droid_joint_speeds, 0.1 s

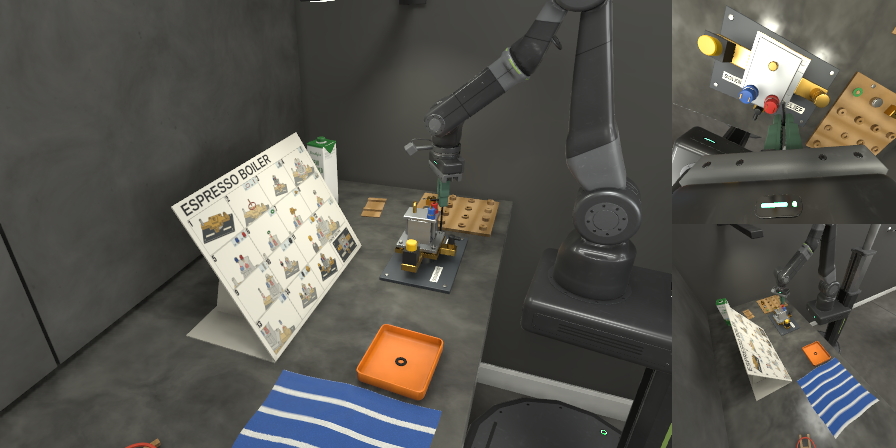R joints -2 22 108 0 50 -37, 420 -54 157, -1 0 -100, 62 -78 0, 4. Torso joints 480. Base. Camera 86 998 664, 47 -75 -46, -86 -51 -4

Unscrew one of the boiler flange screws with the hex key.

[0.03, -0.01, 0.00, 0.03, 0.02, 1.88, 1.00, 0.000, 0.000, 0.000, 0.00]
